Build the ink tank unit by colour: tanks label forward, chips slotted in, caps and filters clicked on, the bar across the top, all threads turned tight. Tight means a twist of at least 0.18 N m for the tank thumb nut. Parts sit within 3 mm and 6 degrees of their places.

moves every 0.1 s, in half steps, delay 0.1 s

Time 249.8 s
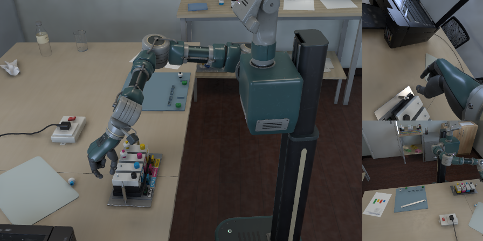C534 R430710489501600505408503461011t515529624i515565625m506544574r490540566l478539559e471650578

hold
R484500516492502498500t501498500i500502500
R460498534484506496500t501492500i500508500
R432498559474510492500t500492500
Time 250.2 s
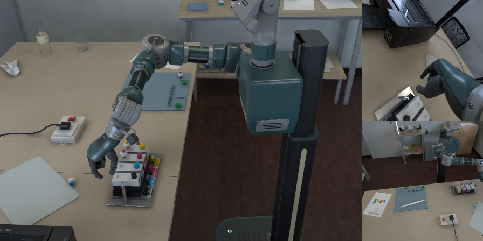C534 R429710490502600503408503461011t515528624i515565625m506544574r490540566l478539559e471651580

R415500574465512488500
R403502585461512488500e505546582
R402506586459512489500
R404520582458514492500
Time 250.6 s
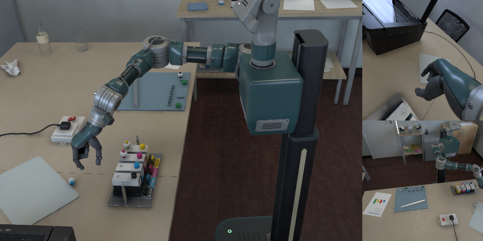C534 R410711506510597476405502469023t515521624i515573626m506544574r490540566l478539559e472661599

R410540577461514492500
R426566563469512495500
R443584546477508497500
R466596529486506499500e507570484
